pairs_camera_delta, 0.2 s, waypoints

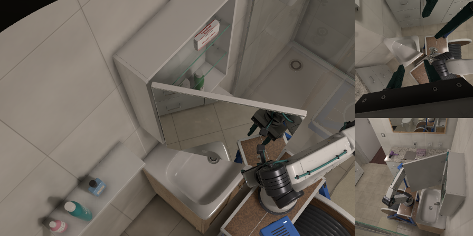R 261 181 1348, -12 0 99, 92 -37 11, 51. Camera 2695, -5 -37 -93

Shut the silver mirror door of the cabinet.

position x=+26 y=+8 z=+31 rotation rx=-1.7 ry=+4.4 rz=+7.5
